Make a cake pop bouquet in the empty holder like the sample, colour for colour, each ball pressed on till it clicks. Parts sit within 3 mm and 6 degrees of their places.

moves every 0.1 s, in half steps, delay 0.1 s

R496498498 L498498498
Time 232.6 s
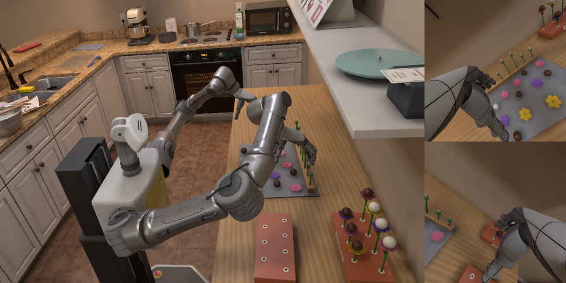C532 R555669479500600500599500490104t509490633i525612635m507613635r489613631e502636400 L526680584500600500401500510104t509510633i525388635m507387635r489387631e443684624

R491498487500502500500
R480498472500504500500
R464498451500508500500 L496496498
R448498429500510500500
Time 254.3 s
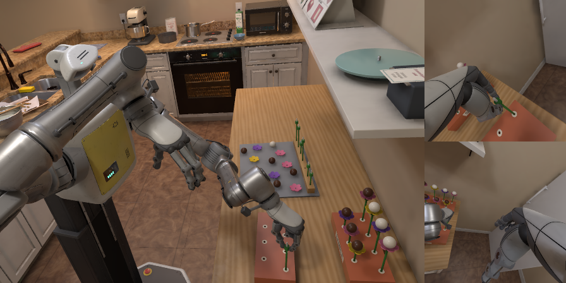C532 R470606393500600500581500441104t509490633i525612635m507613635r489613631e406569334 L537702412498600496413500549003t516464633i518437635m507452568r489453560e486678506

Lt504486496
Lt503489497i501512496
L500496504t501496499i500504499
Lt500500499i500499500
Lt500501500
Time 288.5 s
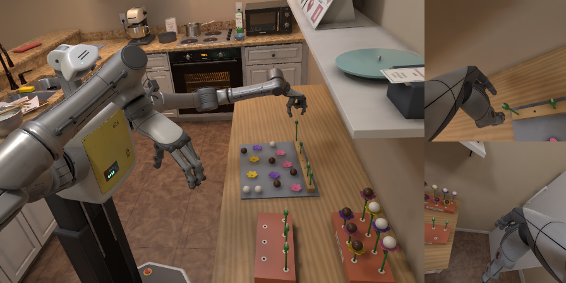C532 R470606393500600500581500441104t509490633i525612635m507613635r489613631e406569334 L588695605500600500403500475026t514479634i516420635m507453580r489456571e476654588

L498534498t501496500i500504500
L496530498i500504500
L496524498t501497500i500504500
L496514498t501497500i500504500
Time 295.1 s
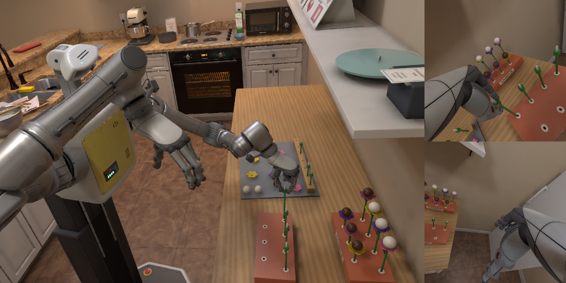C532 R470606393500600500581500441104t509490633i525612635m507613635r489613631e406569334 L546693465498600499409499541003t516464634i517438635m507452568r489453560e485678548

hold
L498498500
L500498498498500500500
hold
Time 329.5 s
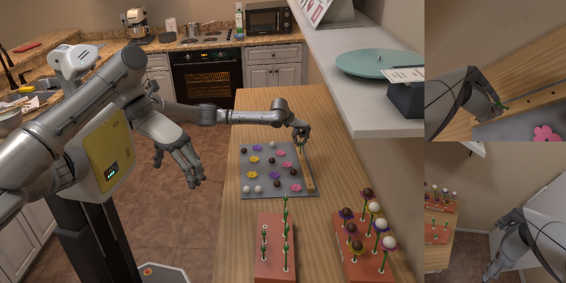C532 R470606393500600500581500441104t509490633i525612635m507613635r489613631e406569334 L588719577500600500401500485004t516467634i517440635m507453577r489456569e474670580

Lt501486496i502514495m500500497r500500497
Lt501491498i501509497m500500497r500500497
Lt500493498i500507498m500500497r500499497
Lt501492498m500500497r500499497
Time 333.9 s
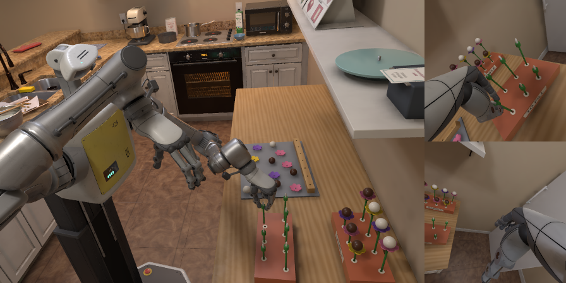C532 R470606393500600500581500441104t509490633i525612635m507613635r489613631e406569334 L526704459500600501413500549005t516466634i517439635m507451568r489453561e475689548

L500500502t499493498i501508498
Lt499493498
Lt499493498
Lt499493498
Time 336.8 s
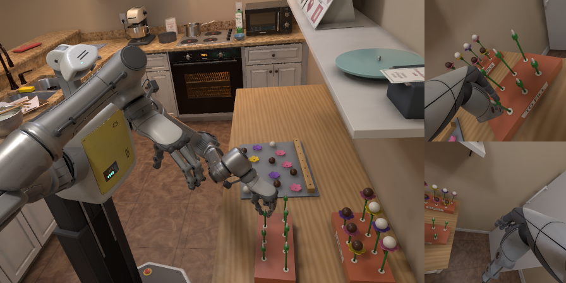C532 R470606393500600500581500441104t509490633i525612635m507613635r489613631e406569334 L527714458503600501413502549005t516466634i517439636m507452569r489453561e472691549

L498520500t499492498
L498512502t499492498
Lt499493498
L498500502t498493498
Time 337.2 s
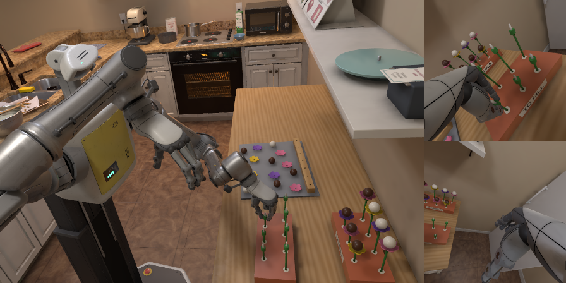C532 R470606393500600500581500441104t509490633i525612635m507613635r489613631e406569334 L527717458503600501413502549005t516467634i517439636m507452569r489453561e471692549

Lt498492498
Lt498492498
Lt499496499i501504499
L500498502t500501500i500501500
Li500499500
Lt500501500
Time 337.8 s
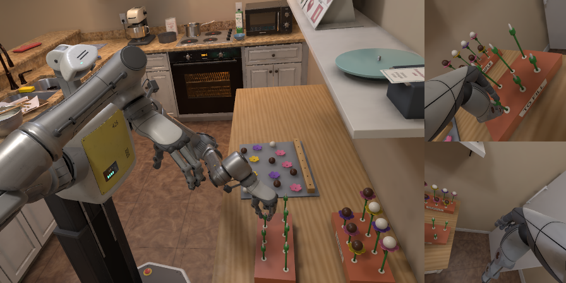C532 R470606393500600500581500441104t509490633i525612635m507613635r489613631e406569334 L527717458503600501413502549006t516468634i517439636m507452569r489453561e471692549

L498488500i500499500
L498472500t500501500i500498500
L498458502t499505500i499494500
L498452504t499508500i499489499m500502504r500502505
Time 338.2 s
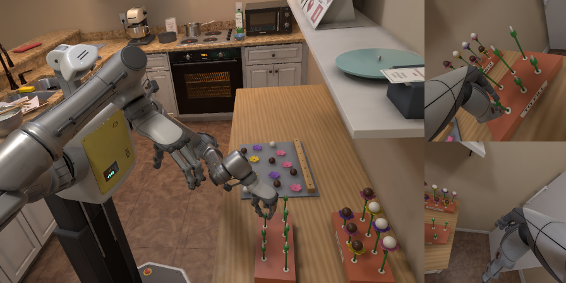C532 R470606393500600500581500441104t509490633i525612635m507613635r489613631e406569334 L527713458503600501413502549008t515469634i517437636m507452569r489453561e473691548

L499456516t498510500i499486500m500502505r500501506
L499468538t498511500i499487500m500501508r500501506
L496482564t499507500i500491500r500501505
L497492582m500499505r500502504
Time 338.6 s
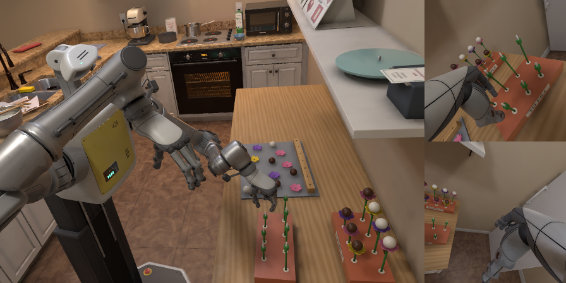C532 R470606392500600500581500441104t509490633i525612635m507613635r489613631e406569334 L527705464503600501413502549027t513481634i516422636m507454576r489455568e473689554

L496502592t500499500e471486584
L496506596
L497506584t501497500m500500501
L497504562t500498500
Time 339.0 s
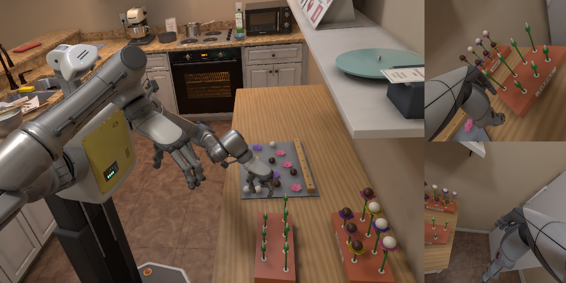C532 R470606393500600500581500441104t509490633i525612635m507613635r489613631e406569334 L526706483503600501413502549029t513481634i516419635m507453579r489457571e465686572

L497502536
L499502514
hold
L498498500
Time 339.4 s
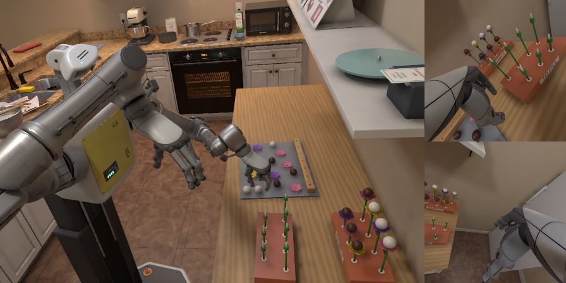C532 R470606393500600500580500441104t509490633i525612635m507613635r489613631e406569334 L526707490503600501413502550027t514479634i516419635m507453580r489457571e463685576

hold
Lt500501500i500499500m500500501
Lt499507501i501491501m499499512
Lt497518501i505481501m498489534
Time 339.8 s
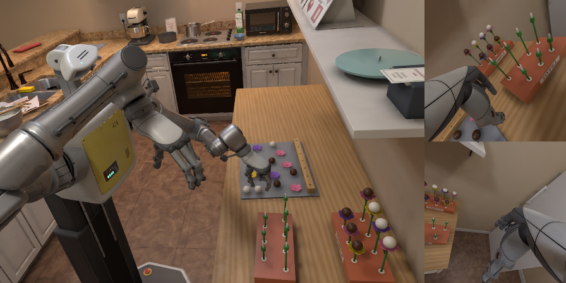C532 R470606393500600500581500441104t509490633i525612635m507613635r489613631e406569334 L526707490503600501413502549030t513481634i517416636m507453583r489457571e463685576

Lt496526500i506477501m499459550
Lt496523498i506481499m500444541
Li505488498m502451520
Lm502470503
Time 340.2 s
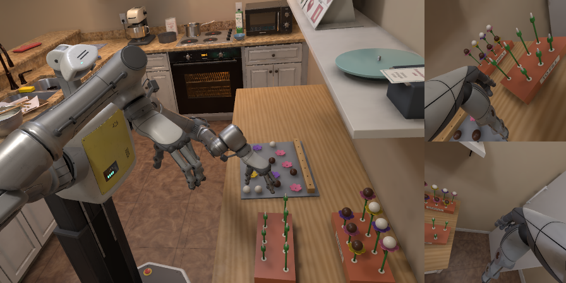C532 R470606393500600500581500441104t509490633i525612635m507613635r489613631e406569334 L526707489503600501413502549097t509508634i524390636m506401636r489457571e463685576

hold
Lm500494499
L497500510t501496501i500503501m500505500
L498506524t501492501i500506501m500510500
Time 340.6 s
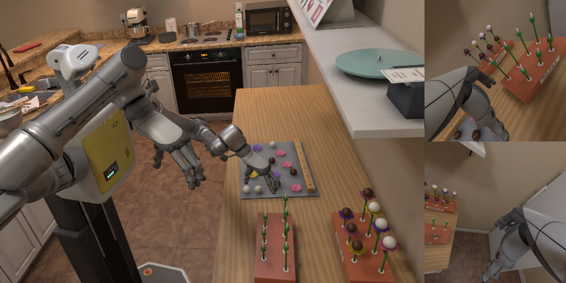C532 R470606393500600500581500441104t509490633i525612635m507613635r489613631e406569334 L526707490503600501413502549104t509509633i525389635m507389635r489457571e462684576

L498514546t502490500i500509500m500512500
L496522572t502490500i500509500m500511500
L494526588t502491500i500509499m500510500
L494530596t502490500i500509500m500511500
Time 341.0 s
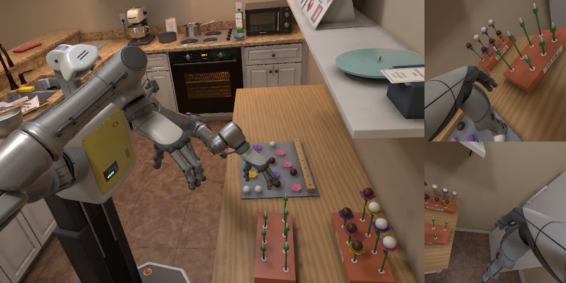C532 R470606393500600500581500441104t509490633i525612635m507613635r489613631e406569334 L525711504503600501413502549078t511496634i525401636m507404635r489457571e453681588

L495530600t502490500i500510500m500505500
L495530600500498500500t501496500i500504500m500505500
L495530598500490500500t501497500i500504500m500502500
L495530598500480502500t500499500i500500499
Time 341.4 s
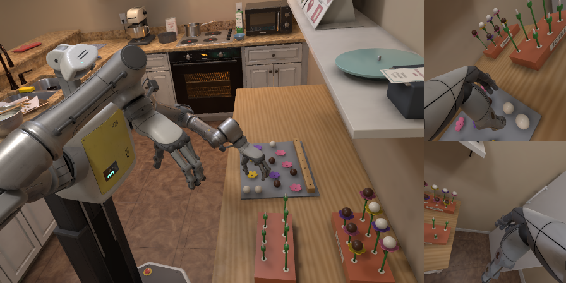C532 R470606393500600500581500441104t509490633i525612635m507613635r489613631e406569334 L524718525503600500412502547062t512488634i525409636m507411635r489457571e439675601

L496530596500474502500t500493500i500503500m500503500r500500499
L496528590500472502500t500499500m500501500r500500501
L497524578500474502500
L497516556500478500500m500499500
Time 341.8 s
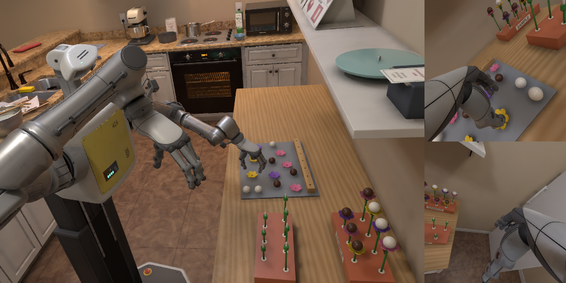C532 R470606393500600500581500441104t509490633i525612635m507613635r489613631e406569334 L523724545500600499404501529057t513485634i525412636m507413636r489457571e428673605

L497510532502484500500
L497504512
hold
hold
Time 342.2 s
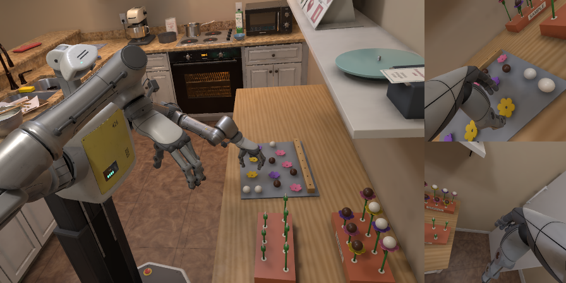C532 R470606393500600500581500441104t509490633i525612635m507613635r489613631e406569334 L523726549500600500403500522058t513486634i525412636m507412635r489457572e425674605

hold
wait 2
L498496496
hold
hold
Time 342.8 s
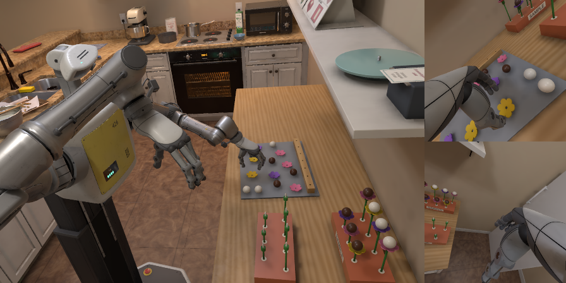C532 R470606393500600500581500441104t509490633i525612635m507613635r489613631e406569334 L523726549500600500403500522058t513486634i525412636m507412635r489457572e426674605

hold
L498514500
L498530500
L498536500
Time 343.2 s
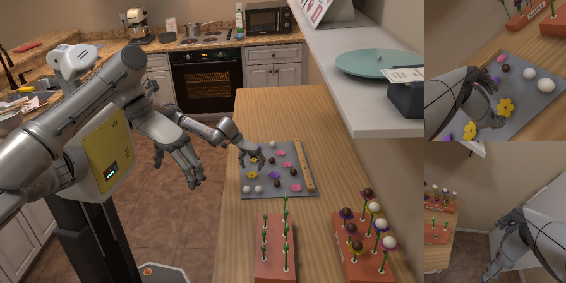C532 R470606393500600500581500441104t509490633i525612635m507613635r489613631e406569334 L523729549500600500403500522058t513486634i525412636m507412635r489457572e425676604

L498536500
L498534500
L498528500
L498516498
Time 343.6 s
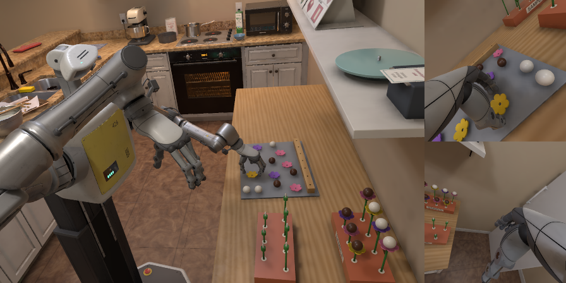C532 R470606393500600500581500441104t509490633i525612635m507613635r489613631e406569334 L523736549500600500403500522058t513486634i525412636m507412635r489457572e424680601

hold
Lm500499500
hold
Lt500498500i500502500m500502500
Lt501495500i500505500m500505500
hold
Lt501495500i500505500m500505500
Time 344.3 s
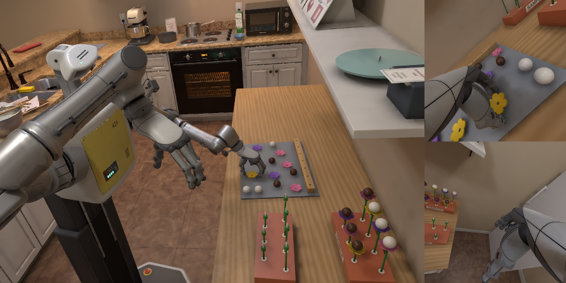C532 R470606393500600500581500441104t509490633i525612635m507613635r489613631e406569334 L524737549500600500403500522053t513484634i525414636m507415635r489457572e424680601

Lt501496500i500505500m500505500
Lt501496500i500505500m500505500
Lt500501500i500502500m500500499
Lt500496499i500502499m500501499r500500499
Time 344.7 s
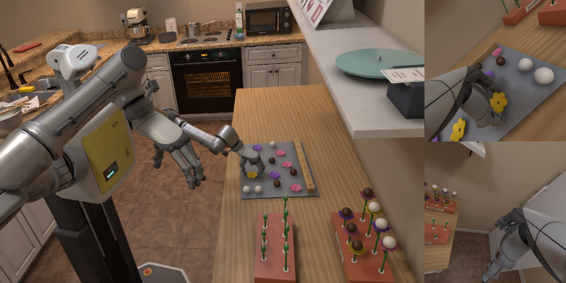C532 R470606393500600500581500441104t509490633i525612635m507613635r489613631e406569334 L524737549500600500403500522047t513482634i526418636m507420636r489457572e424680601

Lt500494499i500503499m500502499r500500497
Lt500493499
Lt500494500r500500497
Lt500494500r500500497
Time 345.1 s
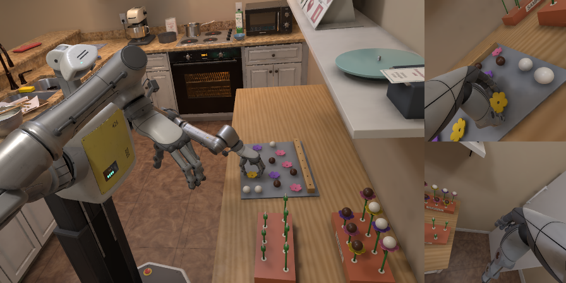C532 R470606393500600500581500441104t509490633i525612635m507613635r489613631e406569334 L523737549500600500403500522046t513481634i526418635m507419635r489457569e424680601

Lt500495500r500500497
L498496500
L498484500t500495499m500503500r500499498
L498470496500502500500
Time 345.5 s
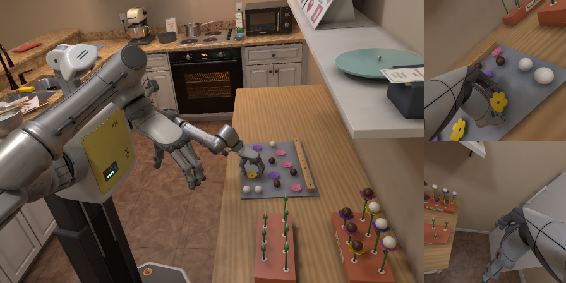C532 R470606393500600500581500441104t509490633i525612635m507613635r489613631e406569334 L523737549500600500403500522046t513481634i526418635m507419635r489457566e424680602

L496458474500504500500
L496454449500506500500t500495499i499503500r500499499
L496456429500508500500
L496456413500510500500e548510478
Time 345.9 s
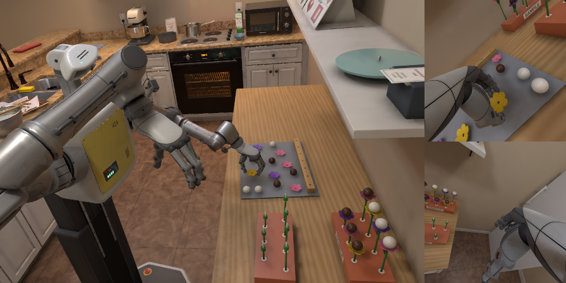C532 R470606393500600500581500441104t509490633i525612635m507613635r489613631e406569334 L523728542500600500403500526046t513481634i526418635m507420635r489455564e429679601

L494460403500510500500e555514469
L495462399500512500500e560520459
L495462397498512500500
L493460395498512500500
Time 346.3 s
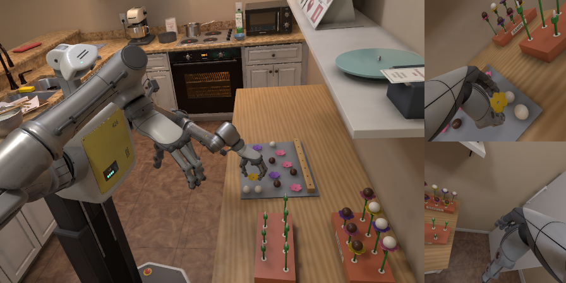C532 R470606393500600500581500441104t509490633i525612635m507613635r489613631e406569334 L523720521500600501406500533046t513481634i526418635m507420635r489455564e441683593

L495460395500512500500
L495462395500514500500
L493462395498514500500
L493462395498512502500
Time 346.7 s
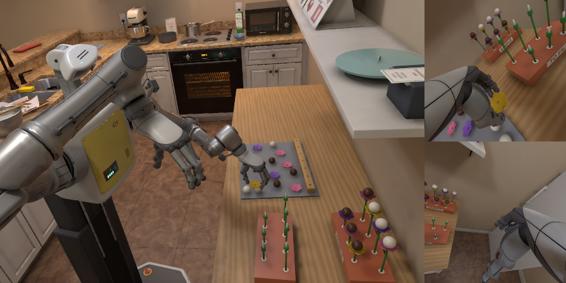C532 R470606393500600500581500441104t509490633i525612635m507613635r489613631e406569334 L522712498501600501409500542046t513481634i526418635m507420635r489455564e456687579

L493462395500512502500
L495462395500514500500
L495464395498514500500
L493466393498512500500
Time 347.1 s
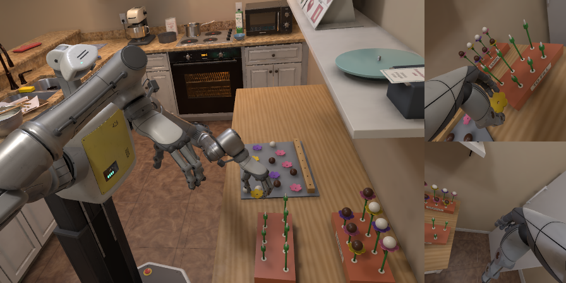C532 R470606393500600500581500441104t509490633i525612635m507613635r489613631e406569334 L522705475500600501414500550046t513481634i526418635m507420635r489455564e470688560

L493470393500512500500
L493476393500512500500
L493486391498510500500
L493494391498510498500e530488410
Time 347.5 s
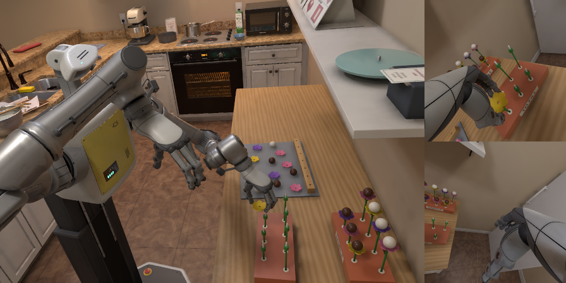C532 R470606393500600500581500441104t509490633i525612635m507613635r489613631e406569334 L521699451500600501418499558046t513481634i526418635m507420635r489455564e479687540

L495500395498508498500
L496504405498508500500
L494506425498506500500
L496506449498504500500
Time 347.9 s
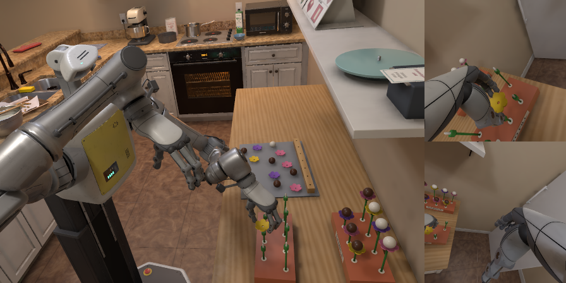C532 R470606392500600500580500441104t509490633i525612635m507613635r489613631e406569334 L521700429500600501422499563046t513481634i526418635m507420635r489455564e483685523

L498504478
hold
L498498504
hold
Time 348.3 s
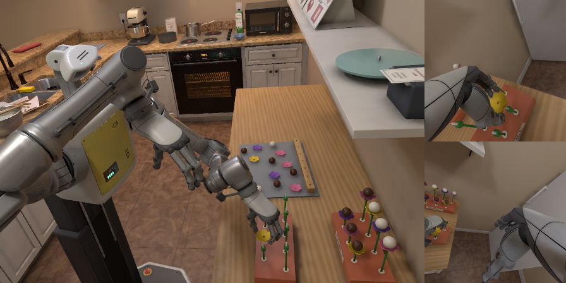C532 R470606393500600500581500441104t509490633i525612635m507613635r489613631e406569334 L521701424500600501423500564046t513481634i526418635m507420635r489455564e483684520

hold
hold
L500500504
L499500506
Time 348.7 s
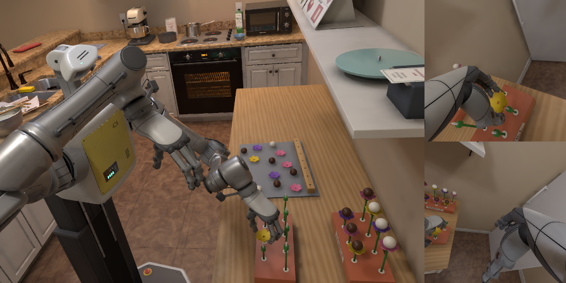C532 R470606392500600500581500441104t509490633i525612635m507613635r489613631e406569334 L521701424500600500423500564046t513481634i526418635m507420635r489455564e483685520

L499498506
hold
hold
hold
